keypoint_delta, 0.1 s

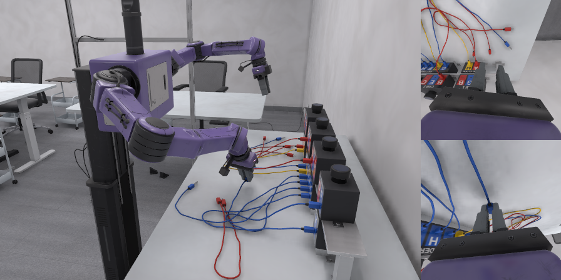R 127 544 1014, 26 88 40, -83 0 55, 13. L 254 332 1446, 26 96 -13, 44 0 90, 26. Base. Camera 1446, -1 37 93, 100 1 0

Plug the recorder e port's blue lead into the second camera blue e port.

R509428526511500478541500473 L500500500 B500500500
